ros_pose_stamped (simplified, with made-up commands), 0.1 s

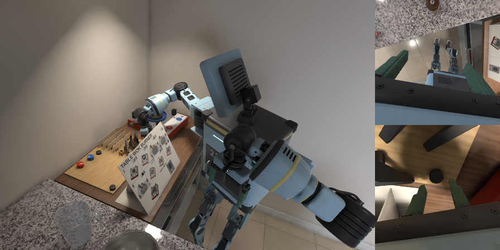R 160 -572 943, -16 13 -98, -60 -80 -1, 45. L 326 166 1287, 0 0 -100, 0 -100 0, 110. Base. Camera 762 402 1825, -59 -60 -54, -76 65 10
right_pose: {position: {x: 0.1597, y: -0.5718, z: 0.9435}, orientation: {x: -0.944, y: 0.315, z: 0.096, w: 0.036}}
right_gripper: {position: 0.0447}
left_pose: {position: {x: 0.3259, y: 0.1659, z: 1.2868}, orientation: {x: 1.000, y: 0.000, z: 0.000, w: 0.001}}
left_gripper: {position: 0.1100}
base: {forward: 0.0000, left: 0.0000, turn_left: 0.000}

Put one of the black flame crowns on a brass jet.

right_pose: {position: {x: 0.1594, y: -0.5709, z: 0.9225}, orientation: {x: -0.942, y: 0.319, z: 0.096, w: 0.036}}
left_pose: {position: {x: 0.3261, y: 0.1658, z: 1.2867}, orientation: {x: 1.000, y: 0.000, z: 0.000, w: 0.001}}
base: {forward: 0.0002, left: 0.0001, turn_left: 0.000}
